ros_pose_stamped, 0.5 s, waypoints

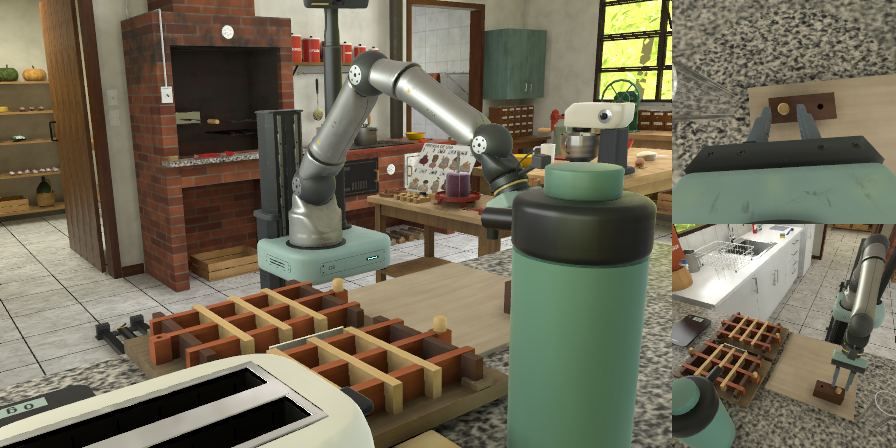R 754 -3 97, 53 0 -85, -1 -100 0, 36. Base. Camera 1372 -896 395, -79 57 -22, 59 81 -3
pose: {position: {x: 0.7543, y: -0.0032, z: 0.0967}, orientation: {x: 0.961, y: -0.002, z: 0.278, w: 0.002}}
gripper: {position: 0.0363}
base: {forward: 0.0000, left: 0.0000, turn_left: 0.000}

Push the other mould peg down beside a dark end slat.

pose: {position: {x: 0.7628, y: -0.0026, z: 0.0837}, orientation: {x: 0.960, y: -0.002, z: 0.279, w: 0.002}}
base: {forward: -0.0001, left: 0.0000, turn_left: 0.000}
